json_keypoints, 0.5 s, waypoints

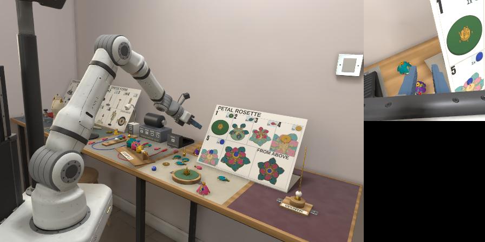R 501 538 161, 76 36 -55, 43 -90 0, 26. Base. Camera 385 -696 475, 3 97 -23, 100 -2 5
{"arm": {"points": [410.8, 495.2, 227.3, 491.7, 559.0, 161.5, 511.3, 517.5, 161.4]}, "base": [0.0, 0.0, 0.000]}

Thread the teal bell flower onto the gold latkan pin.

{"arm": {"points": [471.7, 589.9, 146.6, 537.2, 669.6, 81.1, 565.2, 633.2, 80.9]}}
